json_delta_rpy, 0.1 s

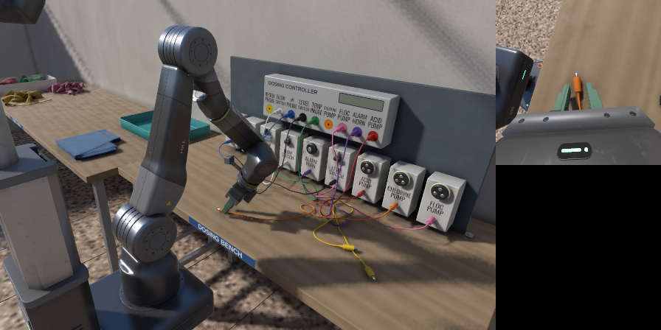R 380 50 25, -17 49 -86, 95 32 0, 30. Base. Camera -241 -637 615, 65 63 -43, 70 -71 1

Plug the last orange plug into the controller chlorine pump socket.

{"arm": {"position": {"x": -0.2, "y": 1.7, "z": -2.5}}}
